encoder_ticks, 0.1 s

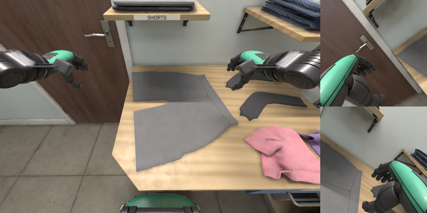R joints 24 65 -8 136 37 -72 46, 501 -261 1028, 37 0 -93, 93 0 37, 62, tips 15 8 125, 21 85 126, 4 85 125, -12 86 122, -28 88 109. L joints 17 62 1 135 39 -72 41, 501 279 1030, 37 -1 -93, -93 0 -37, 62, tips 15 -8 125, 21 -85 126, 4 -85 125, -12 -86 122, -27 -88 109. Torso joints 241. Base. Head 0 42. Camera 138 0 1289, 65 0 -76, 0 -100 0
2323,2787,1952,3590,2467,1224,2576,62,15,8,125,21,85,126,4,85,125,-12,86,122,-28,88,109,2244,2757,2057,3581,2492,1234,2512,62,15,-8,125,21,-85,126,4,-85,125,-12,-86,122,-27,-88,109,241,0,0,2048,2049,2525

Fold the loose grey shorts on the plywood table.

2319,2794,1983,3609,2477,1216,2579,62,15,8,125,21,85,126,4,85,125,-12,86,122,-28,89,109,2238,2757,2091,3599,2501,1223,2510,62,15,-8,125,21,-85,126,4,-86,125,-12,-87,122,-28,-88,110,216,0,0,2048,2049,2525
